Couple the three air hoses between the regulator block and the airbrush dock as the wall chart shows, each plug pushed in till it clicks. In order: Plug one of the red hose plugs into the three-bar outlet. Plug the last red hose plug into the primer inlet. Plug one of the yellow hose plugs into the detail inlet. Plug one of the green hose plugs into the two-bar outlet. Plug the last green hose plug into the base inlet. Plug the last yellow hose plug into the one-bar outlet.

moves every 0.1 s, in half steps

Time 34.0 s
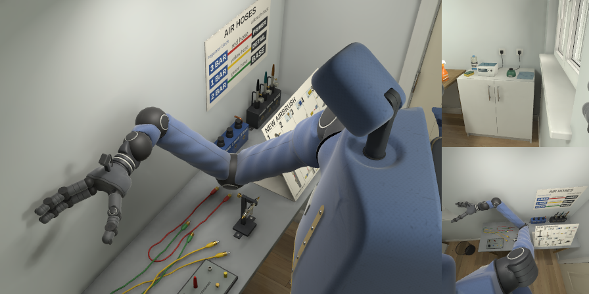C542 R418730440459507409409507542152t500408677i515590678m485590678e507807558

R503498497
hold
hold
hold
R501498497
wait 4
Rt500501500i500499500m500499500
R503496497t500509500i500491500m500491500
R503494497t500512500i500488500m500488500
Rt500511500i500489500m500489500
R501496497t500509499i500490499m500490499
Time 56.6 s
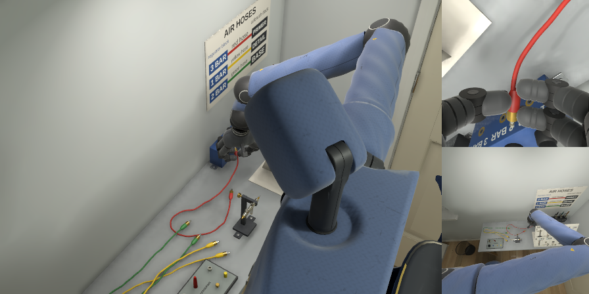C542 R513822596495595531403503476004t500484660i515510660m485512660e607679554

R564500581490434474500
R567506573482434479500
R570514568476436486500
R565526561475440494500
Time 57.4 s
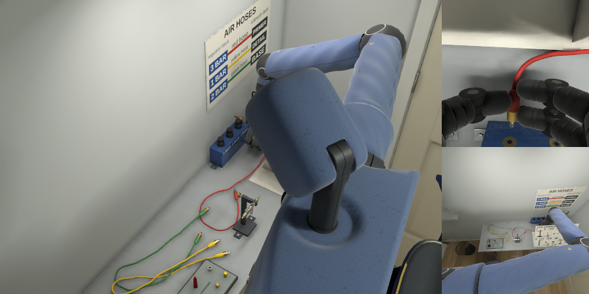C542 R532832620495600503445500416004t500484660i515510660m485512660e605686555

hold
hold
hold
R501498497
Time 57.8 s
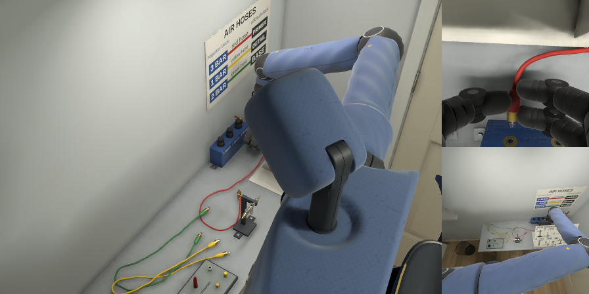C542 R532832620495600503445500417004t500484660i515510660m485512660e604687555

hold
Ri500486492
hold
hold
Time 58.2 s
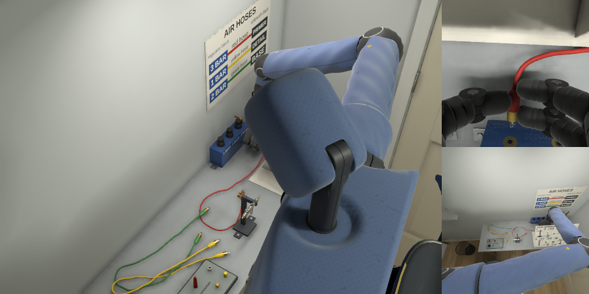C542 R531833621495600504445500417004t500484660i515510660m485512660e604687555

hold
hold
R501496497500498500500
R499496498
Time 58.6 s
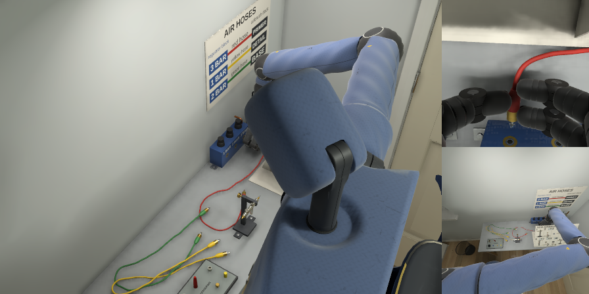C542 R531832620495600503445500416004t500484660i515510660m485512660e604687555

R496496501
R495496504501498502500
R493496505
R493496505500498500500
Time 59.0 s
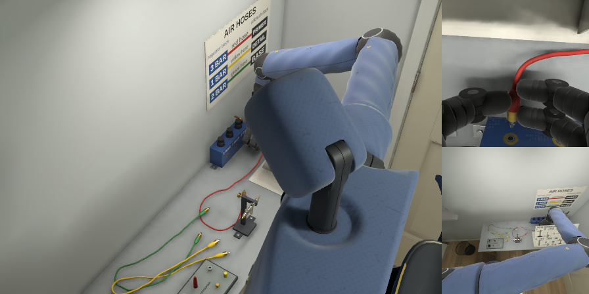C542 R530833622494600503446500416004t500484660i515510660m485512660e604688555

R492496503500498500500
R493496505502496499500
R493496505
R493496505
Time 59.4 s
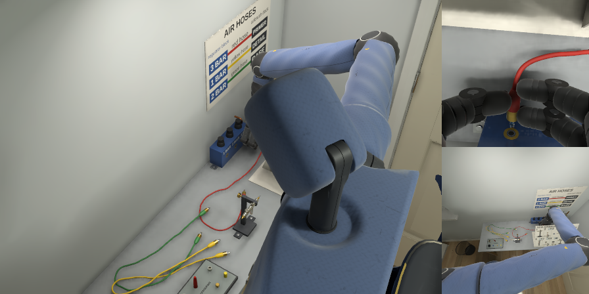C542 R529833623495600504448500415004t500484660i515510660m485512660e602690555

R491496503
R491496503
R491496503
R492496503
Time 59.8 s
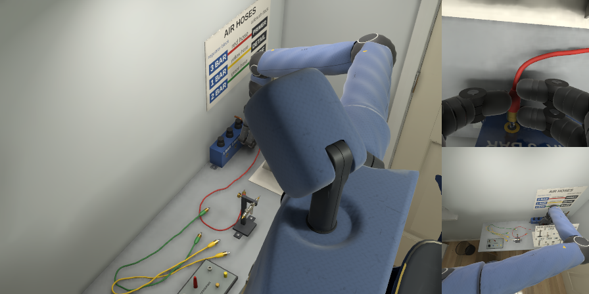C542 R527833624495600504448500415004t500485660i515510660m485513660e601692555

R492496503
R491496503
R488496507
R486496507
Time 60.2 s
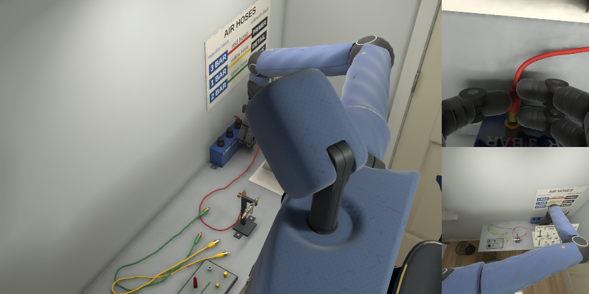C542 R525833625495600503448500415004t500485660i515510660m485513660e599694556

R486494507
R484494508
R481496511501500502500t500520486i500485490
R481496511
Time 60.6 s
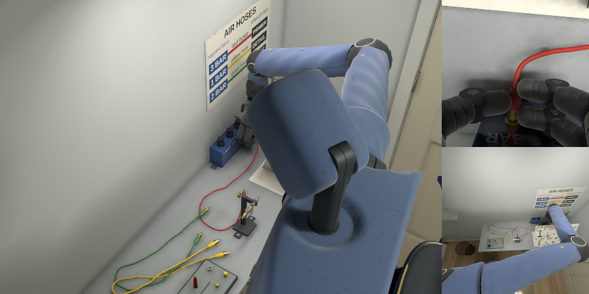C542 R524833626495600503448500415005t500485660i515511661m485513660e598696556

R479494512
R482494509
R482496509
hold
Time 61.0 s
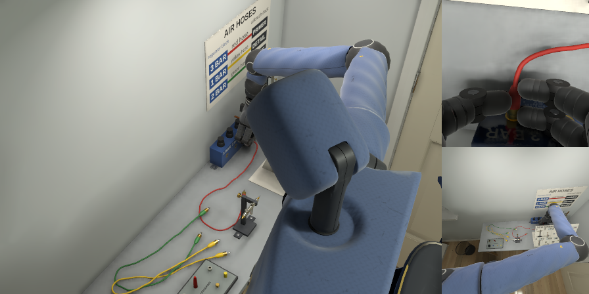C542 R523833626495600503449500414005t500485660i515512661m485513661e597697556

hold
R486496507
R488496507
R484496508
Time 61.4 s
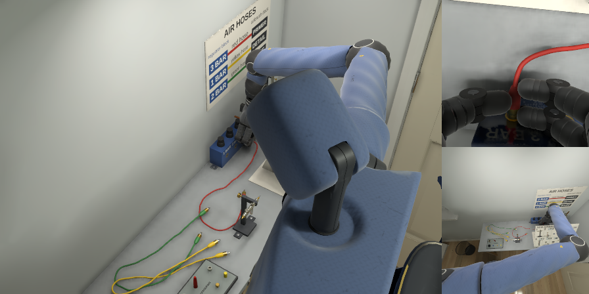C542 R523833626495600503449500414005t500485660i515512661m485513661e597697556

R480496509t500515490i500487493m500487493
Rt500505497i500495498m500495498
Rt500499500i500501500m500501500
Rt500498500i500502500m500502500
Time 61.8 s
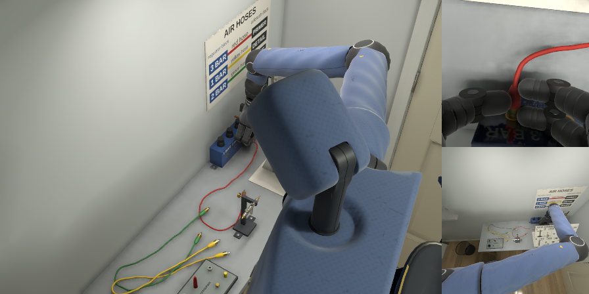C542 R523833627495600503449500414006t500484659i515512661m485513660e597697556

Rt500496500i500504500m500504500
Rt500495500i500505499m500505500
Rt500495499i500507499m500508500
Ri500505499
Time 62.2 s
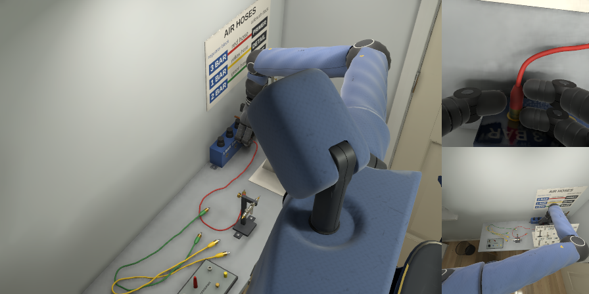C542 R524833627494600503450500414015t500479659i515518660m485516659e597697556

Rt500499500m500508501
Ri500501500m500508502
Rm500509502
hold
R481488501m500510503
R485468493502506499500t500500499
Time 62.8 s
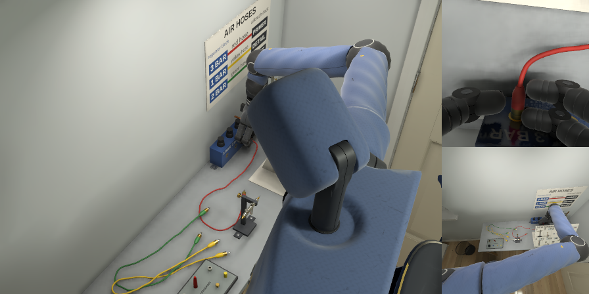C542 R524833628494600504450500414017t500479659i515520660m485517659e598697556

R486448484506508500500m500510503
R482444464518520502500
R475454439527532503500m500505501
R468468418528540507500m500504501
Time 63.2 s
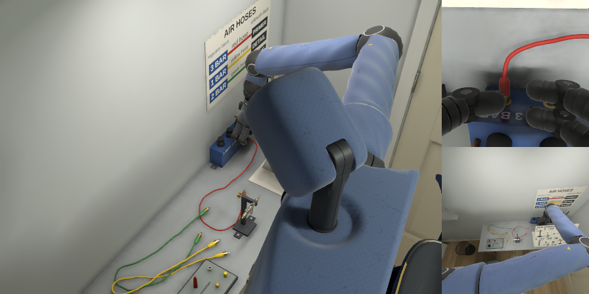C542 R521825621495599516440510421020t500479658i515520660m485523660e604684555

R466484408526544507500
R471496402520548508500m500498500
R474496399514550508500m500494499
R480498392504550511500
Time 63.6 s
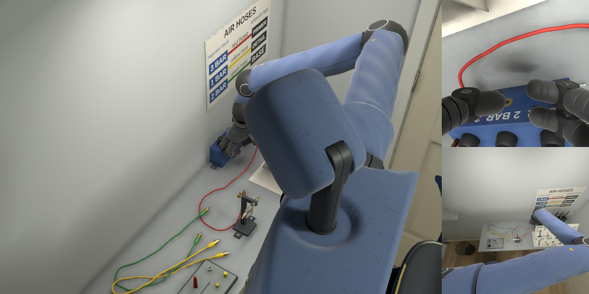C542 R514823602498594533417517447021t500479658i515520660m485524661e606682555

R485498390497550514500m500495499
R493500388485552518500
R498504390477552519500
R504514394466550512500
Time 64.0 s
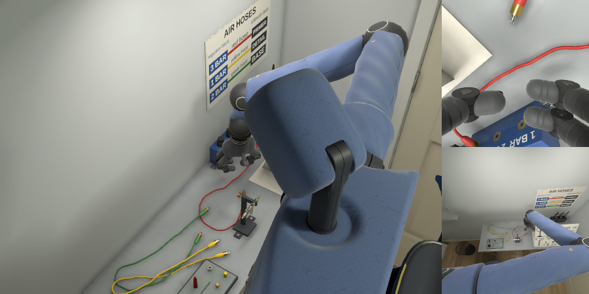C542 R512823579498596527402503481019t500479658i515520660m485520661e606682554

R505528404458546507500
R509542426460536502500
R510550452472524500500
R512548470485512499500
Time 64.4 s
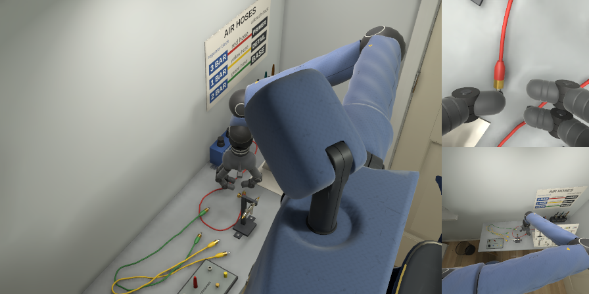C542 R513832563499600504400499508018t500479658i515520660m485520661e605687555

R511536483493504498500
R507518491
hold
hold
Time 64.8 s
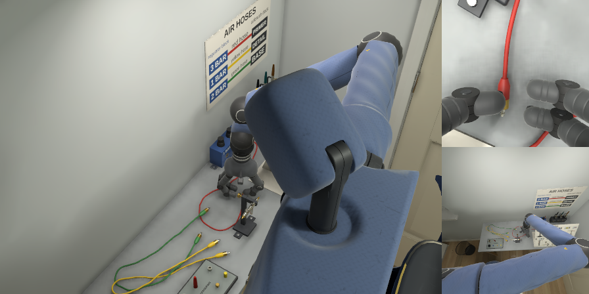C542 R514837561500600501401500510018t500479658i515520660m485520661e604690554

hold
hold
R503498497
R507498495
R509498495
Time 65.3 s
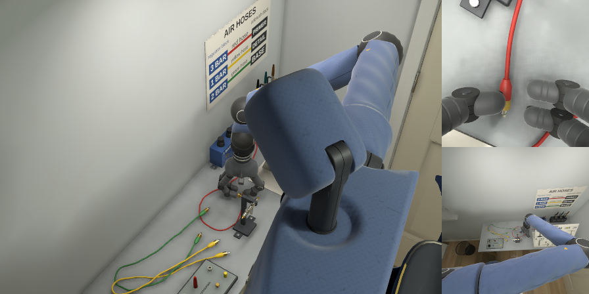C542 R515838561500600501401500510018t500479658i515520660m485520661e604690554

R508498493502502499500
R510500492
R510500492
R509498495
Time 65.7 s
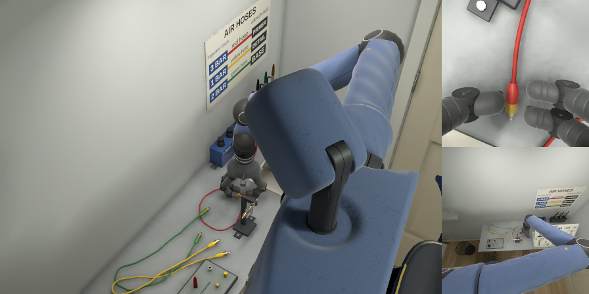C542 R517838560500600501401500511018t500479658i515520660m485520661e605689554

R506498493501502502500
R504502494
R502506495
R501508497
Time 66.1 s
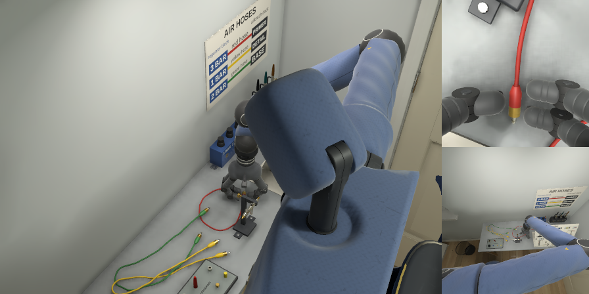C542 R518839559499600501401499512018t500479658i515520660m485520661e605688554

R501508497
R501508497
R501508497
R501508497
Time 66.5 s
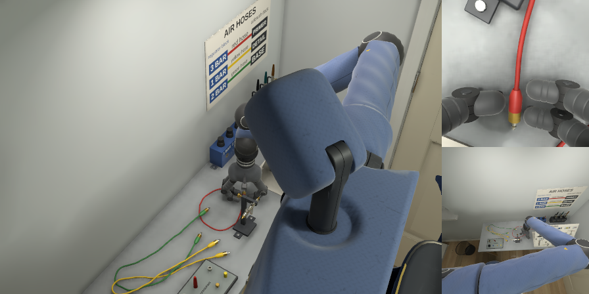C542 R518842559499600501401499512018t500479658i515520660m485520661e605690554

R501508497
R501504497
R501496497
Rt500500501
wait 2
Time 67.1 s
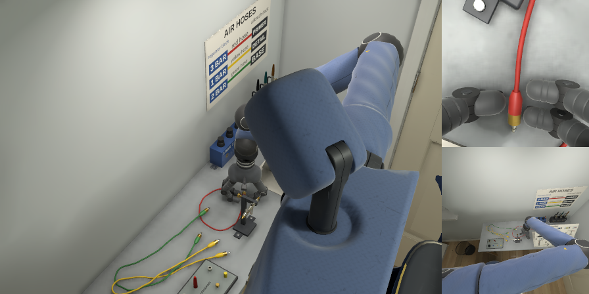C542 R518842559499600501401499512018t500479659i515520660m485519660e605690554

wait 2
Rt500504500i500496500m500496500
Rt500505500i500495500m500495500
Ri500495500m500495500
Rt500504500i500495500m500495500
R501498497t500498500i500495500m500499500
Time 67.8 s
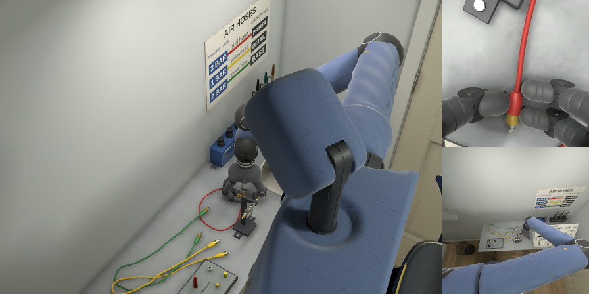C542 R518842559499600501401499512009t500483659i515515660m485515661e605690554

Ri500495500
Ri500495500
Ri500495500
Ri500495500
